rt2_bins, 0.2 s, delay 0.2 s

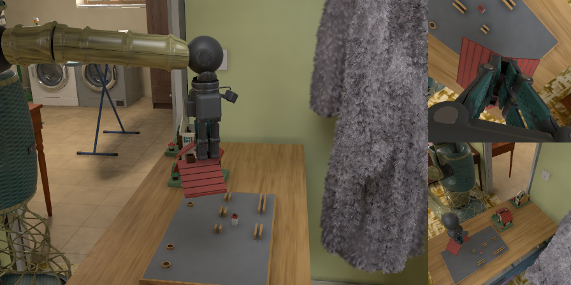R 853 -506 1076, 1 0 -100, 28 -96 0, 9. Camera 900 -1571 1469, -3 94 -33, 100 2 -2

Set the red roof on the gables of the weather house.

0 122 163 129 127 129 158 255
